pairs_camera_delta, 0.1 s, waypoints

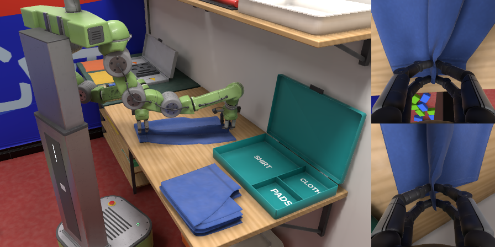R 211 11 1757, -6 64 76, -18 -76 63, 0, tips 18 -9 143, 18 7 143, -18 8 143, -18 -7 143. L -222 33 1764, -1 80 60, 19 59 -78, 2, tips 18 10 144, 18 -8 143, -18 -9 143, -18 8 143. Base. Camera 920, -1 -87 -48

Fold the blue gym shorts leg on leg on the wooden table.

R: position x=+3 y=+18 z=+4 rotation rx=+3.5 ry=-1.0 rz=-0.2 thumb thumb_x=+0 thumb_y=+26 thumb_z=-16 index index_x=+0 index_y=-36 index_z=-26 middle middle_x=+0 middle_y=-37 middle_z=-27 ring ring_x=+0 ring_y=+37 ring_z=-27 | L: position x=+1 y=+9 z=+3 rotation rx=+0.7 ry=-0.5 rz=-0.2 grip=-2 thumb thumb_x=+0 thumb_y=-27 thumb_z=-16 index index_x=+0 index_y=+37 index_z=-26 middle middle_x=+0 middle_y=+38 middle_z=-27 ring ring_x=+0 ring_y=-38 ring_z=-27 | base forward=+0 left=+0 turn_left=+0.0
